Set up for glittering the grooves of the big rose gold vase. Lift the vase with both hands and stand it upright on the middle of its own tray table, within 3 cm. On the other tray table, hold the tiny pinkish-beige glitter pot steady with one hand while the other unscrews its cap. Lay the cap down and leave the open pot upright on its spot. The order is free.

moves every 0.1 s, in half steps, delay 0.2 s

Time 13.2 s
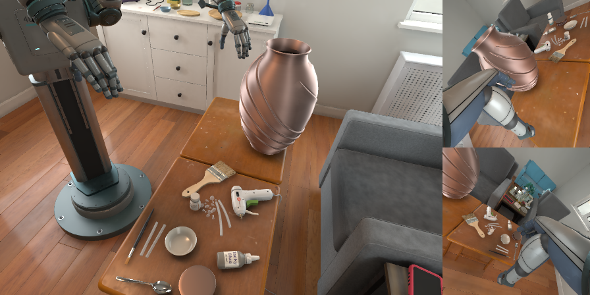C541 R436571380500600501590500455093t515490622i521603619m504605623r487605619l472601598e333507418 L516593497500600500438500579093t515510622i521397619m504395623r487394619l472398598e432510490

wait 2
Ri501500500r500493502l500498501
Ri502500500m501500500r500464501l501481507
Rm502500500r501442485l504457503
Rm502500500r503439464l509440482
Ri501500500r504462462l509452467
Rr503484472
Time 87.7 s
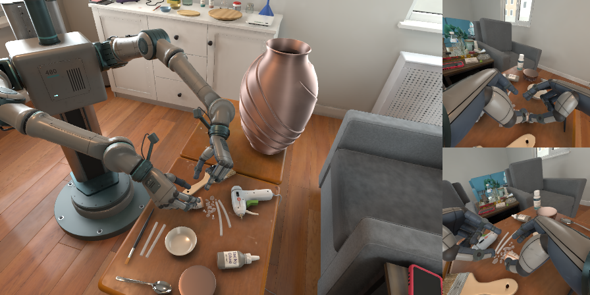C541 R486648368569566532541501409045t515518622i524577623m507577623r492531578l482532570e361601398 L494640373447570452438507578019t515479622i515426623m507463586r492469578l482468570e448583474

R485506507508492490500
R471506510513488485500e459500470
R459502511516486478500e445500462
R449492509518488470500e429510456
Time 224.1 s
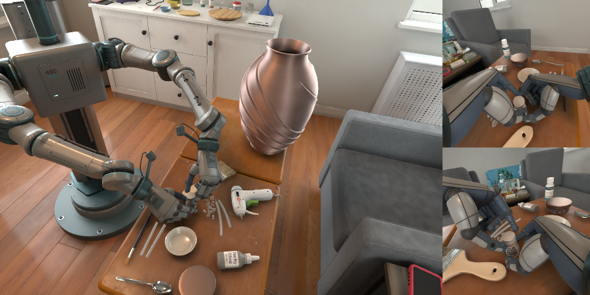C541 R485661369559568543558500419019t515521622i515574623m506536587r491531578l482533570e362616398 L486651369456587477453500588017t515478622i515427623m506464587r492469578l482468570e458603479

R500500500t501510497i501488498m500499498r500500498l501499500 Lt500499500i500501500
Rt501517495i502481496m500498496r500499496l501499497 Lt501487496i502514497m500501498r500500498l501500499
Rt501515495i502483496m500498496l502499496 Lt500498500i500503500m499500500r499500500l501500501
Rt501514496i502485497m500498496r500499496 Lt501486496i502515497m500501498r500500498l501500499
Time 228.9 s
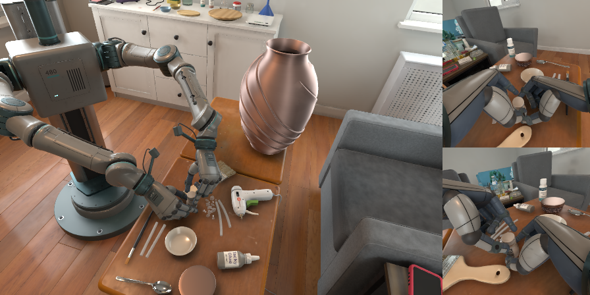C541 R485660369562568538552500414018t515522622i515573623m507536586r492531578l482532570e362611398 L487651369457587474448500585017t515477622i515427623m506464586r491469578l482468570e459601481

hold
hold
hold
R503500504 L501502504
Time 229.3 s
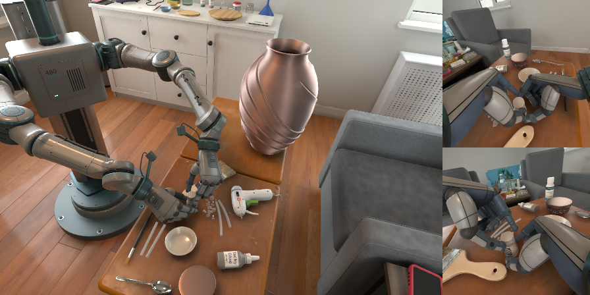C541 R485661368559568543558500419018t515522622i515573623m507536586r492531578l482532570e362616398 L487651369456587477453500588017t515477622i515427623m506464586r491469578l482468570e457603478

R504500507t500505500i500495500 L500502510t500496500i500506499
Rt501512497i501486498m500500499r500500498l500500499
Rt500504500i500496500m499500500r500500499l500501501 Lt500496500
R500500500t500501500 Lt500501500i500499500
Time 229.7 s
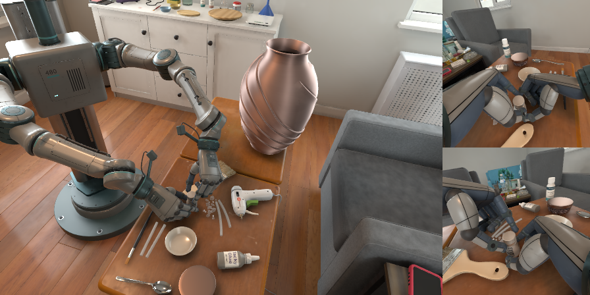C541 R486661369559568543559500419014t515524622i515570623m507536586r492531578l482532570e362616399 L487651370456587477453500588013t515476622i515431623m506464586r491469578l482468570e458603480

Ri500499500m500500501 Lt501490497i501509498m500500499r500500498l501500500
Rt500508498i501492499m500500498r500499498l501500499 Lt503472489i504527491m500502496r501501496l501501497
Rt501511497i502488498m501498496r500499496l501499496 Lt506459478i508542480l502501496
Rt501508498i501492499m500498496l502499496 Lt506460477i509543478m500502496r500501496l502501496
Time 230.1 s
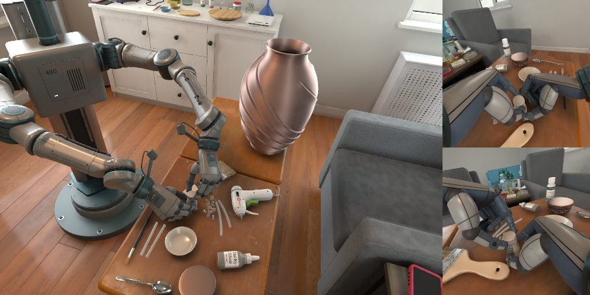C541 R486661370559568543558500419012t515525622i515569623m506536586r492531578l482533570e362616399 L487651370456587477453500588009t515473621i516434622m506464586r491469578l482468570e458602480

Rm500498496r500499496l501499496 Lt506460476m500502496r500501496l502500496
Rt500506499i500495499m500498496r500499496l501499496 Lt506461477m500502496r500501496l501501496
Rt500505499i500496499m500499496r500499496 Lt505465481i508540481m500501496r500501496l501501496
Rt500504499i501497500r500500497l501500500 L500498500t504471485i506535485m500501496r500501496l500501496
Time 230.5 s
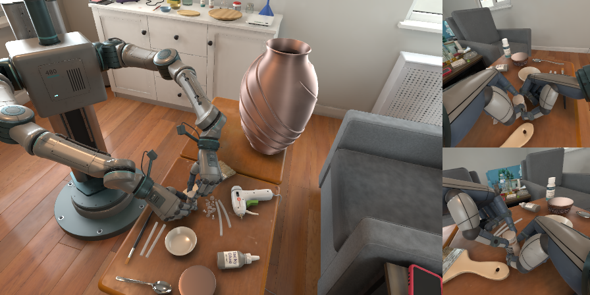C541 R486661369559568543558500419009t516526622i515567623m506534582r492530574l483531565e362616399 L487651370456587477453500588002t515468620i515435622m507467581r492470573l484469564e458602480

Rm500501500r500500499l500501502 L502494500t504477490i505528490m500501496r500501496
Ri500498500m500501502r500500501l500501503 L502492500t503485495i503519495m500501496r500501496l500500498
Rt500503500m500501503l500501503 L500492500t502493498i501510498m500501496r500501496l501500497
Rm500501503r500500502l500500503 Lt500502500i500501500m500501496r500500496
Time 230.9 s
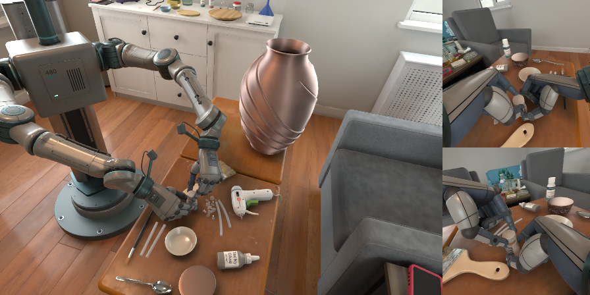C541 R486661370559568543558500419009t515526622i516567623m506534579r492530572l483531564e362616399 L487651370456587477453500588002t515469620i515435622m507468576r492471569l484470559e458602480

Rm500501503l500500503 Lt500498499i500504499m500500497l500499500
Rt500503499i500498500 Lt501491497i501510498m500499499l500499502
Rr500501501l500501502 Lt502480493i503520494m500499501r500499499l500499503
Rm500500501 Lt505467485i506533487
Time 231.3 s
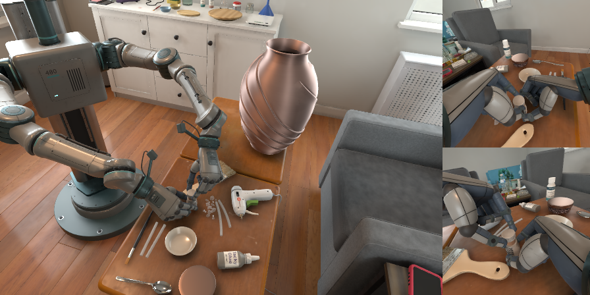C541 R486661370559568543559500419010t515525623i515567623m506535582r492530574l482531566e362616399 L487650370456587477453500588005t515472621i516435622m507469572r492472566l484470556e458602480

L500496500t506461479i508540480m500499500r500499498l500500501
Rl500500501 L500492500t506462480i508539481m500500498
L498482500t505464481i507538482r499500497l500500499
Rm500501501 L493476506t504468484i506534486
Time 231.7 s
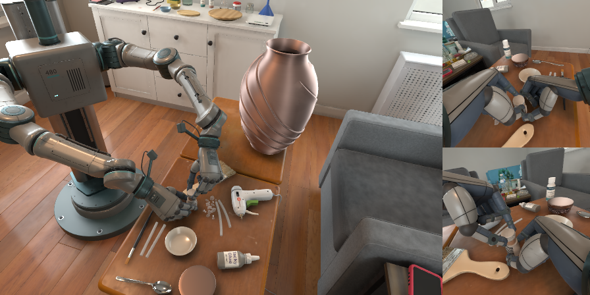C541 R486661370559568543559500419010t515526622i515567623m506535584r492531576l482532568e362616399 L487649370456587477453500588003t515470621i516437622m507467572r492471566l483469558e458602480

L480480523500502498500t504473488i505528490m500500499
L463488538t504479492i503522493m500500499r500500498e526468564
L453498549502500498500t503486496i502515496e523466573
L449504550t502490498i502511498e516466568
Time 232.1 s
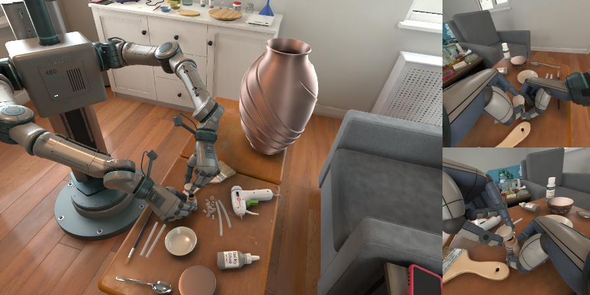C541 R486661369559568543559500419011t515526622i515567623m506536585r492531576l482532568e362616399 L485645372456587477453500588003t514470621i516436622m507468571r492471564l483469557e460598484

L455514546502500498500t501493499i501507499e511474553
L463522538t501495499i500504499e507484542
L475532526502502500500t501496499i500502500m500500502r500499500l501500502e505498523
L486534513t501497499i500501500m500499504r500499502l501500504
